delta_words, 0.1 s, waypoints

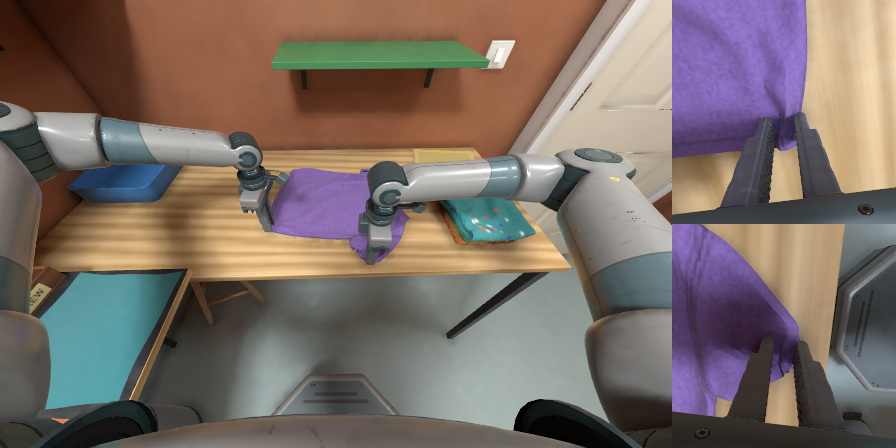R 98 538 347, -1 100 1, -6 0 -100, 20. L -212 538 466, 0 100 1, -6 1 -100, 20. Base. Head 0 49. Camera 552, 0 75 66, 100 0 0

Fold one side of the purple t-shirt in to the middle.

R down 3 near 1 tipaway 0 close 4 L down 3 near 1 tipnear 1 ccw 1 close 5 B500499500 E499500
